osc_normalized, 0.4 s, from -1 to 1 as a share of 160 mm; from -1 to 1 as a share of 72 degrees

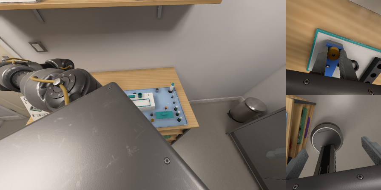R 408 -206 392, 0 0 -100, 0 -100 0, 110. L 46 724 64, 0 0 -100, -90 43 0, 24. Base. Head 52 54. Camera 96 58 732, 37 46 -81, 78 -62 0

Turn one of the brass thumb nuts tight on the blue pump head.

[0.000, 0.000, 0.000, 0.000, 0.000, 0.000, -1.00, 0.002, 0.001, -0.001, 0.000, -0.002, -0.618, 0.75, 0.000, 0.000, 0.000, 0.000, 0.000]
